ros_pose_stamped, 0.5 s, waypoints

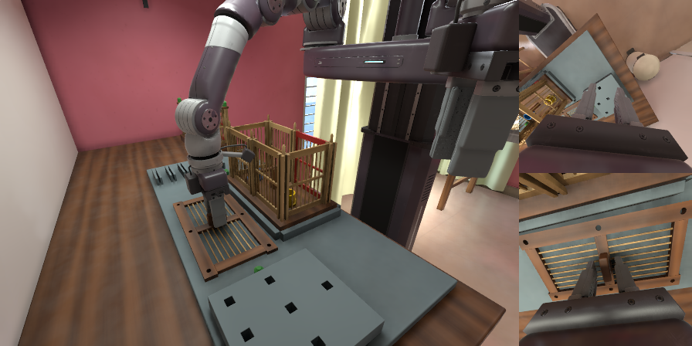R 517 -5 822, -5 0 -100, 2 100 0, 34. L 366 341 1045, 1 0 -100, 71 71 0, 34. Base. Camera 650 434 1137, -45 -79 -43, -86 51 -3
right_pose: {position: {x: 0.5170, y: -0.0047, z: 0.8220}, orientation: {x: -0.010, y: -1.000, z: 0.000, w: 0.024}}
right_gripper: {position: 0.0340}
left_pose: {position: {x: 0.3664, y: 0.3406, z: 1.0449}, orientation: {x: 0.382, y: 0.924, z: 0.001, w: 0.002}}
left_gripper: {position: 0.0345}
base: {forward: 0.0000, left: 0.0000, turn_left: 0.000}

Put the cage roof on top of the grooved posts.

right_pose: {position: {x: 0.5163, y: -0.0047, z: 0.8257}, orientation: {x: -0.014, y: -1.000, z: 0.001, w: 0.022}}
right_gripper: {position: 0.0000}
left_pose: {position: {x: 0.3663, y: 0.3406, z: 1.0449}, orientation: {x: 0.382, y: 0.924, z: 0.001, w: 0.002}}
base: {forward: 0.0000, left: 0.0001, turn_left: 0.000}
